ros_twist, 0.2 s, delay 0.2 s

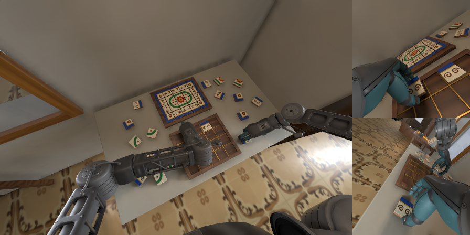R 268 -433 43, 1 1 -100, 6 100 1, 58, tips 15 10 125, 24 83 125, 7 83 126, -10 40 66. L 387 -145 53, 12 -4 -99, -99 -10 -12, 46, tips 14 -15 125, 24 -77 126, 6 -77 125, -10 -43 57. Base. Head -19 67. Camera 215 -19 733, 37 -13 -92, -33 -95 0

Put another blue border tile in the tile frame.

right_twist: {linear: {x: -0.002, y: -0.002, z: -0.001}, angular: {x: 0.00, y: 0.00, z: 0.00}}
right_gripper: {position: 0.058}
right_thumb: {thumb_x: 0.000, thumb_y: 0.000, thumb_z: 0.000}
right_index: {index_x: 0.000, index_y: 0.000, index_z: 0.000}
right_middle: {middle_x: 0.000, middle_y: 0.000, middle_z: 0.000}
right_ring: {ring_x: 0.000, ring_y: 0.000, ring_z: 0.000}
left_twist: {linear: {x: -0.002, y: 0.000, z: 0.003}, angular: {x: 0.00, y: 0.00, z: 0.00}}
left_gripper: {position: 0.031}
left_thumb: {thumb_x: 0.000, thumb_y: 0.000, thumb_z: 0.000}
left_index: {index_x: 0.000, index_y: 0.000, index_z: 0.000}
left_middle: {middle_x: 0.000, middle_y: 0.000, middle_z: 0.000}
left_ring: {ring_x: 0.000, ring_y: 0.000, ring_z: 0.000}
cmd_vel: {linear: {x: 0.000, y: 0.000}, angular: {z: 0.00}}
head: {pan: 0.00, tilt: 0.00}
